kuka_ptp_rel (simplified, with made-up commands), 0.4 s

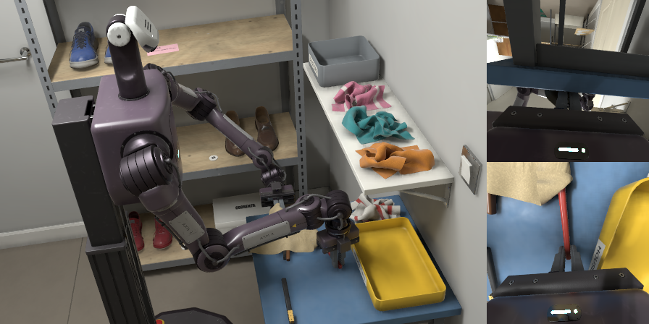R joints 19 -1 -12 82 17 -100 70, 541 -168 19, 1 0 -100, 97 24 1, 10. L joints 34 43 -78 68 -23 64 22, 419 77 18, -2 -100 0, 100 -2 -1, 2. Torso joints 762. Base. Camera 240 -1318 1207, 4 82 -57, 99 -12 -9

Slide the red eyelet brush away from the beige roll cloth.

R: PTP_REL {A1 -0.10, A2 0.21, A3 1.48, A4 0.12, A5 0.33, A6 -0.05, A7 -0.26}
R: GRIP(7.8)
L: GRIP(3.4)
